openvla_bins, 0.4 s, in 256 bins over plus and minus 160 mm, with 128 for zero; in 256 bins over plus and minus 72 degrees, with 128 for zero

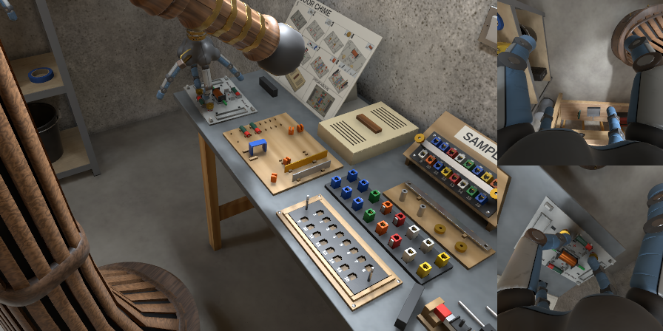R -153 -249 1370, 0 75 67, -41 -61 68, 54, tips 0 -37 179, 137 0 165, -1 37 179, -137 0 165. L -838 -480 1319, 0 75 66, 98 14 -16, 195, tips 0 110 179, 110 0 179, 0 -110 179, -110 0 179. Base. Camera 788, 0 -75 -66

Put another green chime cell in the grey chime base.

178 157 79 128 126 126 72 128 127 128 131 128 126 128 129 128 125 128 126 128 128 128 128 128 128 255 128 128 128 128 128 128 128 128 128 128 128 128 128 128 128
